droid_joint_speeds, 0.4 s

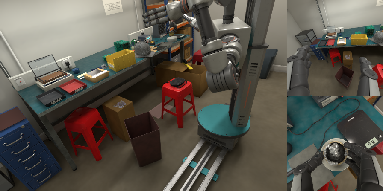R joints 64 72 -17 45 -142 86 -74, 515 -894 863, 25 -44 -86, -86 -50 0, 52, tips 0 -35 145, 23 31 147, 0 35 147, -23 28 146. L joints 74 77 -6 113 -88 86 -88, 449 394 1193, 90 -28 -32, -37 -89 -25, 126, tips 0 76 145, 23 -74 147, 0 -74 147, -23 -74 147. Torso joints 466. Base. Camera 282 1246 1318, 28 -80 -53, -96 -24 -15

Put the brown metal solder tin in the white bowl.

[-0.43, -0.01, 0.18, 0.02, 0.12, -0.21, 0.08, 0.70, 0.000, 0.000, 0.000, 0.000, 0.000, 0.000, 0.000, 0.000, 0.000, 0.000, 0.000, 0.000, -0.02, 0.01, 0.01, 0.00, 0.00, -0.01, 0.00, 0.00, 0.000, 0.000, 0.000, 0.000, 0.000, 0.000, 0.000, 0.000, 0.000, 0.000, 0.000, 0.000, 0.002, 0.000, 0.000, 0.000]
